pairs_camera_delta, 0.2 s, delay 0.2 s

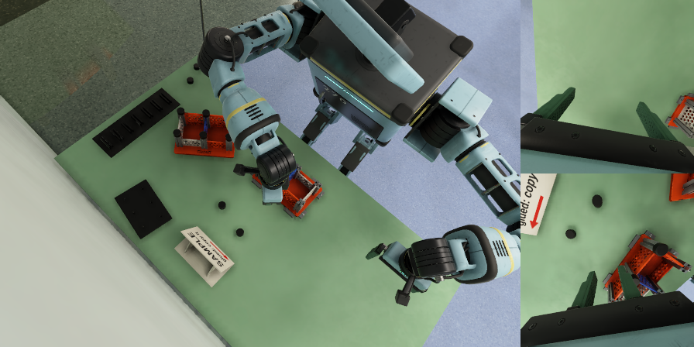R 22 60 963, -7 39 92, -4 -92 39, 38. L 335 255 877, -8 40 91, -74 -64 21, 110. Base. Camera 1028, 8 -40 -91

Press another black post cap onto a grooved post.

R: position x=-58 y=+65 z=-11 rotation rx=+0.2 ry=-0.5 rz=+0.2 | L: position x=+0 y=+0 z=+0
